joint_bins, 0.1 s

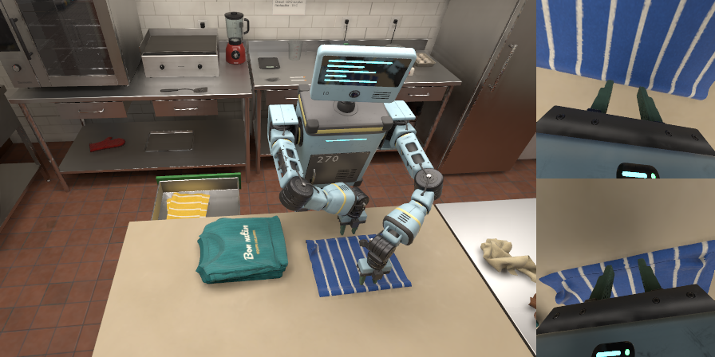R joints 100 4 -115 110 76 -69 109, 292 31 866, 1 0 -100, -3 100 0, 43. L joints 100 5 -111 62 -84 69 -123, 545 31 879, 1 0 -100, -1 100 0, 43. Torso joints 490. Base. Camera 1169 -465 2004, -74 11 -67, 12 99 3

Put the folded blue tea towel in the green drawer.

128 128 128 128 128 128 128 99 125 128 127 126 126 125 127 99 128 128 128 128
